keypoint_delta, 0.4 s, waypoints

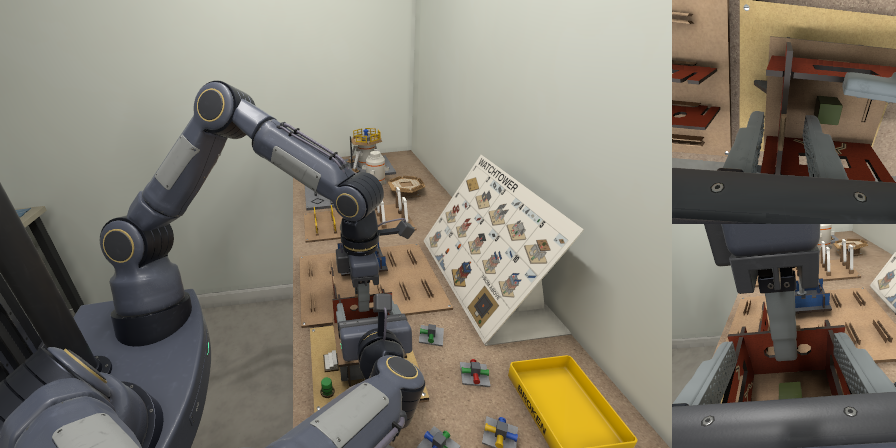R 22 485 542, -10 22 97, 99 0 10, 82. L 18 500 588, -1 100 1, 11 1 -99, 33. Base. Camera 627, -3 49 87, 100 7 0

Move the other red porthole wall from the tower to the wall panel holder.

R500510499503508500503508498 L500528502501501499501501499 B500500500
